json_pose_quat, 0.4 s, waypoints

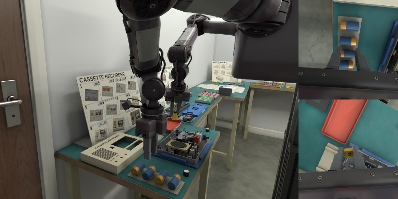R 387 -111 898, 15 -23 -96, -86 -52 -1, 19. L 324 251 870, 0 0 -100, -1 -100 0, 30. Base. Camera 63 758 1183, 46 -86 -24, -88 -48 3
{"right": {"position": [0.387, -0.111, 0.898], "rotation": [0.063, 0.863, -0.487, 0.122], "gripper": 0.019}, "left": {"position": [0.324, 0.251, 0.870], "rotation": [0.002, 1.000, -0.006, 0.001], "gripper": 0.030}, "base": [0.000, 0.000, 0.000]}

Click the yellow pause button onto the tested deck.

{"right": {"position": [0.275, -0.093, 0.898], "rotation": [0.096, 0.732, -0.667, 0.103], "gripper": 0.000}, "left": {"position": [0.325, 0.251, 0.871]}}
